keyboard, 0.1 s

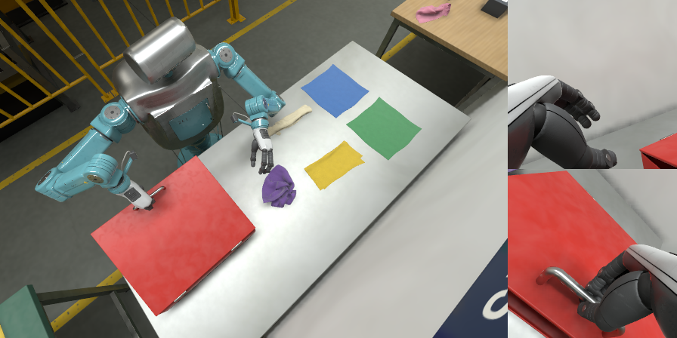R -413 811 232, -19 96 22, 63 29 -72, 0, tips 16 40 123, 20 53 124, 5 52 124. L -18 788 337, -23 70 -68, -55 48 68, 44, tips 15 -17 125, 21 -76 125, 4 -76 126. Base. Camera 1039, -4 92 39, 100 4 0

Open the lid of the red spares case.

R> d5 r15 s6 k2 l1 L> a6 r4 s2 k2 e1 j1
